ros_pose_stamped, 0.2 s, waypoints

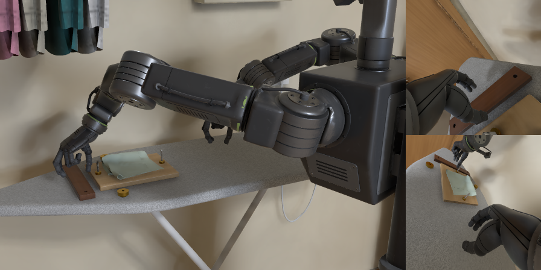R 476 5 961, 0 0 -100, 87 49 0, 30, tips 13 18 104, 20 60 105, 6 60 105, -8 34 55, -18 33 50. L 640 348 917, 0 0 -100, -29 -96 0, 51, tips 13 -8 105, 20 -71 106, 5 -71 105, -8 -34 55, -18 -33 50. Base. Camera -429 895 1405, 70 -64 -32, -68 -74 0
right_pose: {position: {x: 0.4756, y: 0.0047, z: 0.9611}, orientation: {x: 0.505, y: 0.863, z: 0.001, w: 0.000}}
right_gripper: {position: 0.0297}
right_thumb: {thumb_x: 0.0126, thumb_y: 0.0181, thumb_z: 0.1040}
right_index: {index_x: 0.0202, index_y: 0.0604, index_z: 0.1054}
right_middle: {middle_x: 0.0058, middle_y: 0.0604, middle_z: 0.1048}
right_ring: {ring_x: -0.0082, ring_y: 0.0336, ring_z: 0.0553}
right_little: {little_x: -0.0178, little_y: 0.0330, little_z: 0.0500}
left_pose: {position: {x: 0.6395, y: 0.3477, z: 0.9169}, orientation: {x: 0.990, y: -0.144, z: -0.001, w: 0.000}}
left_gripper: {position: 0.0507}
left_thumb: {thumb_x: 0.0130, thumb_y: -0.0076, thumb_z: 0.1049}
left_index: {index_x: 0.0196, index_y: -0.0709, index_z: 0.1055}
left_middle: {middle_x: 0.0054, middle_y: -0.0709, middle_z: 0.1054}
left_ring: {ring_x: -0.0080, ring_y: -0.0340, ring_z: 0.0555}
left_little: {little_x: -0.0176, little_y: -0.0330, little_z: 0.0502}
base: {forward: 0.0000, left: 0.0000, turn_left: 0.000}

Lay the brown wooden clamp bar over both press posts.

right_pose: {position: {x: 0.4755, y: 0.0046, z: 0.9611}, orientation: {x: 0.505, y: 0.863, z: 0.001, w: 0.000}}
right_gripper: {position: 0.0302}
right_thumb: {thumb_x: 0.0128, thumb_y: 0.0179, thumb_z: 0.1041}
right_index: {index_x: 0.0198, index_y: 0.0611, index_z: 0.1051}
right_middle: {middle_x: 0.0058, middle_y: 0.0606, middle_z: 0.1048}
right_ring: {ring_x: -0.0091, ring_y: 0.0336, ring_z: 0.0553}
right_little: {little_x: -0.0172, little_y: 0.0330, little_z: 0.0501}
left_pose: {position: {x: 0.6394, y: 0.3481, z: 0.8949}, orientation: {x: 0.990, y: -0.144, z: 0.000, w: 0.000}}
left_gripper: {position: 0.0508}
left_thumb: {thumb_x: 0.0130, thumb_y: -0.0084, thumb_z: 0.1045}
left_index: {index_x: 0.0196, index_y: -0.0711, index_z: 0.1055}
left_middle: {middle_x: 0.0054, middle_y: -0.0716, middle_z: 0.1054}
left_little: {little_x: -0.0173, little_y: -0.0331, little_z: 0.0498}
base: {forward: -0.0001, left: 0.0000, turn_left: 0.000}
